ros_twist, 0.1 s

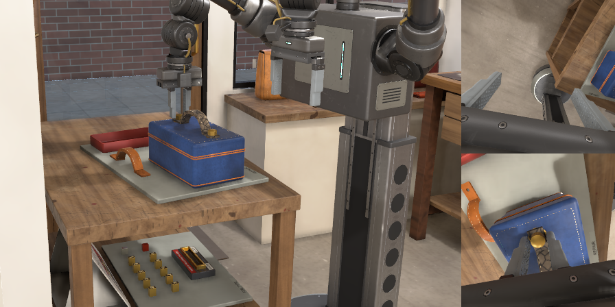R 494 -157 150, 0 0 -100, -98 18 0, 27. L 505 311 292, 0 0 -100, 0 -100 0, 110. Base. Camera 1416 1322 586, -57 -77 -30, -81 59 2

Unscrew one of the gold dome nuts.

right_twist: {linear: {x: 0.000, y: 0.000, z: 0.000}, angular: {x: 0.00, y: 0.00, z: -2.08}}
right_gripper: {position: 0.027}
left_twist: {linear: {x: 0.000, y: 0.000, z: 0.000}, angular: {x: 0.00, y: 0.00, z: 0.00}}
left_gripper: {position: 0.110}
cmd_vel: {linear: {x: 0.000, y: 0.000}, angular: {z: 0.00}}
